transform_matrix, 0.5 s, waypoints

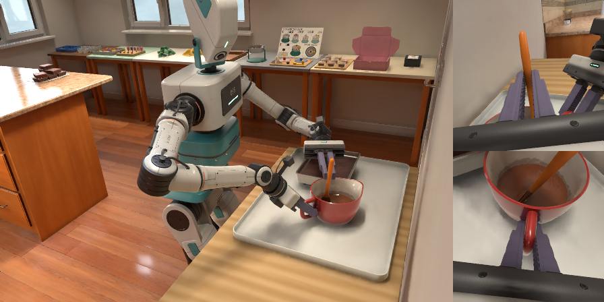R 467 -202 52, 52 47 -71, 67 -74 0, 14. L 515 -191 187, 23 -97 -9, -97 -24 0, 12. Base. Camera 596 -1194 762, -34 83 -44, 94 35 -7
right matrix: 0.528 0.672 0.520 0.467 0.478 -0.741 0.472 -0.202 0.702 -0.001 -0.712 0.052; gripper: 0.014
left matrix: 0.026 -0.972 0.234 0.515 -0.090 -0.236 -0.968 -0.191 0.996 0.004 -0.094 0.187; gripper: 0.012
base: 0.000 0.000 0.000

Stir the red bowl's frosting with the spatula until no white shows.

right matrix: 0.526 0.673 0.520 0.467 0.480 -0.739 0.473 -0.202 0.703 0.001 -0.712 0.052; gripper: 0.000
left matrix: 0.027 -0.972 0.233 0.581 -0.090 -0.235 -0.968 -0.203 0.996 0.005 -0.094 0.188; gripper: 0.000
